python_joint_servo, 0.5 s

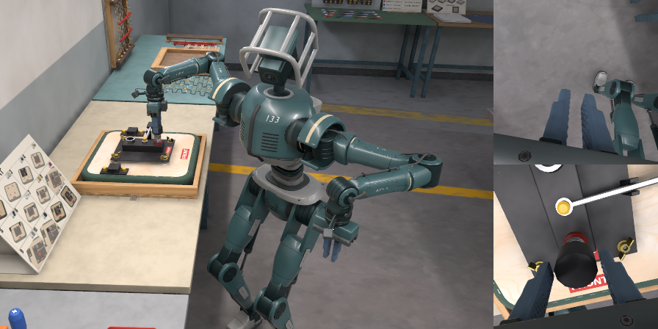R joints 76 127 -74 127 -80 89 49, 185 -500 190, -1 1 -100, -73 -68 0, 52. L joints 72 102 -67 121 97 -93 26, 295 453 187, -1 -1 -100, 11 -99 1, 14. Torso joints 401. Base. Camera 1181 964 1030, -63 -60 -50, -71 71 4
right.servo_j([1.325, 2.210, -1.296, 2.217, -1.403, 1.553, 0.850])
right.gripper.move(0.052)
left.servo_j([1.251, 1.782, -1.165, 2.104, 1.689, -1.621, 0.449])
left.gripper.move(0.014)
torso.move(0.401)
base.move(0.000, 0.000, 0.000)

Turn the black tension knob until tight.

right.servo_j([1.344, 2.229, -1.201, 2.205, -1.341, 1.649, 0.838])
right.gripper.move(0.080)
left.servo_j([1.252, 1.783, -1.164, 2.105, 1.690, -1.623, 0.449])
